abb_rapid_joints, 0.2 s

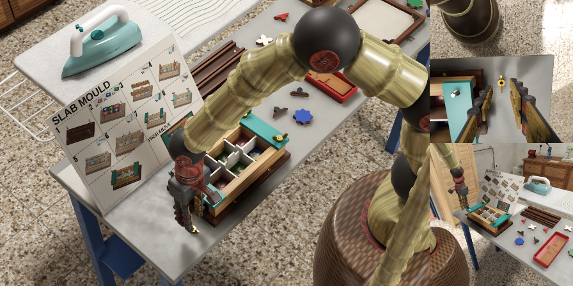R joints -34 10 40 99 0 31 33, 436 274 909, -1 0 -100, -1 100 0, 34. Torso joints 262. Base. Camera -156 816 2207, 43 -45 -78, -73 -69 0
MoveAbsJ [-33.8,10.5,39.9,99.0,0.5,30.5,32.7], vmax, fine, tool0;
g_MoveTo 34.1;
Set_torso [261.7];
Set_base [0.0,0.0,0.0];

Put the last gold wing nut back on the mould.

MoveAbsJ [-33.8,11.6,40.9,98.8,0.7,28.4,32.6], vmax, fine, tool0;
Set_base [0.0,0.1,0.0];
